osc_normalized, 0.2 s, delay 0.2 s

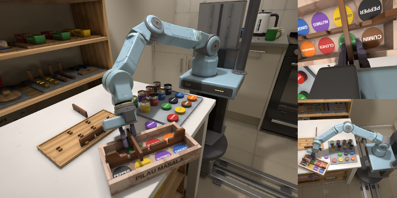R 777 18 44, 30 50 -81, 86 -51 0, 20. Base. Camera 1078 299 400, -72 -52 -46, -56 82 -3

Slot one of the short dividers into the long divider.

[-0.001, 0.003, 0.061, -0.090, 0.051, 0.004, 0.45, 0.000, 0.000, 0.000]
